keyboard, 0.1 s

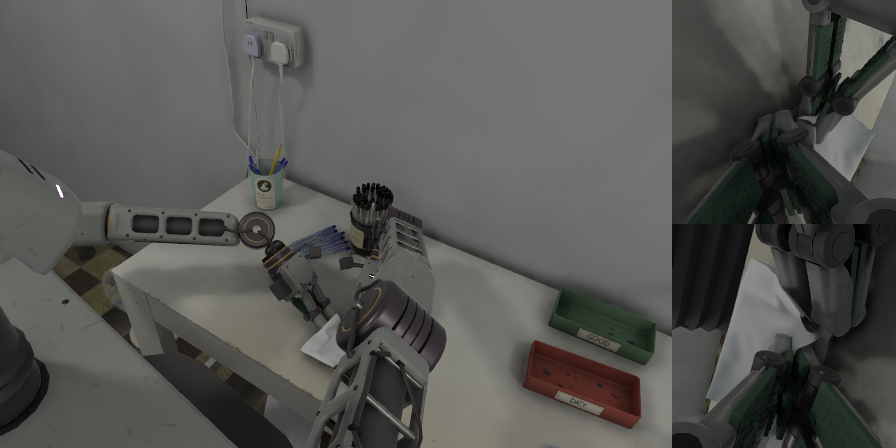R 64 750 579, -38 62 -68, 31 78 54, 1. L 11 752 612, 63 61 -48, 49 -79 -36, 0. Camera 770, 2 63 78, 100 -4 0

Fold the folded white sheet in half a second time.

R> x1
